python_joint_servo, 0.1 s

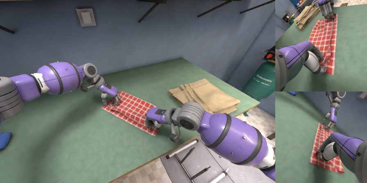R joints 70 39 -63 113 50 -54 8, 461 -14 24, 6 9 -99, 55 83 11, 0, tips 15 41 124, 21 55 126, 4 55 125, -13 50 122. L joints 103 43 -92 65 111 -60 -64, 579 227 20, -3 15 -99, -23 96 15, 34, tips 15 -22 124, 21 -71 126, 4 -71 125, -13 -72 121. Torso joints 408. Base. Head 8 42. Camera 177 11 495, 74 10 -67, 14 -99 0
right.servo_j([1.225, 0.689, -1.098, 1.978, 0.867, -0.947, 0.134])
right.gripper.move(0.000)
right.move_thumb(0.015, 0.041, 0.124)
right.move_index(0.021, 0.055, 0.126)
right.move_middle(0.004, 0.055, 0.125)
right.move_ring(-0.013, 0.050, 0.122)
left.servo_j([1.804, 0.750, -1.604, 1.138, 1.941, -1.040, -1.114])
left.gripper.move(0.034)
left.move_thumb(0.015, -0.022, 0.124)
left.move_index(0.021, -0.071, 0.126)
left.move_middle(0.004, -0.071, 0.125)
left.move_ring(-0.013, -0.072, 0.121)
torso.move(0.408)
base.move(0.000, 0.000, 0.000)
head.move(0.138, 0.731)

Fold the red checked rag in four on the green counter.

right.servo_j([1.226, 0.701, -1.100, 1.977, 0.889, -0.934, 0.106])
right.move_thumb(0.015, 0.043, 0.123)
right.move_index(0.020, 0.052, 0.124)
right.move_middle(0.004, 0.054, 0.125)
right.move_ring(-0.013, 0.050, 0.121)
left.servo_j([1.801, 0.748, -1.607, 1.135, 1.936, -1.037, -1.114])
left.gripper.move(0.035)
left.move_index(0.021, -0.072, 0.126)
